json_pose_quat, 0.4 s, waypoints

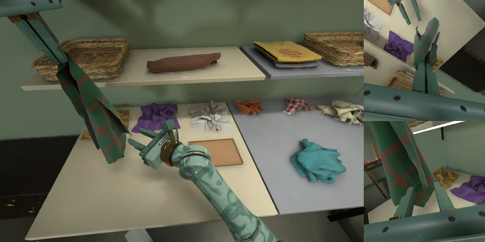R 398 175 1050, 44 88 -18, 89 -45 -1, 39. L 384 269 1304, 21 4 -98, -53 85 -7, 2. Base. Head 6 46. Camera 135 8 1410, 69 7 -72, 10 -99 0
{"right": {"position": [0.398, 0.175, 1.050], "rotation": [0.338, -0.655, -0.400, -0.545], "gripper": 0.039}, "left": {"position": [0.384, 0.269, 1.304], "rotation": [0.106, -0.276, 0.955, -0.009], "gripper": 0.002}, "base": [0.000, 0.000, 0.000], "head": [0.101, 0.800]}

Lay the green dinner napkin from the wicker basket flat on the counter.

{"right": {"position": [0.420, 0.215, 1.042], "rotation": [0.329, -0.662, -0.383, -0.554]}, "left": {"position": [0.384, 0.270, 1.304], "rotation": [0.106, -0.277, 0.955, -0.009], "gripper": 0.003}}
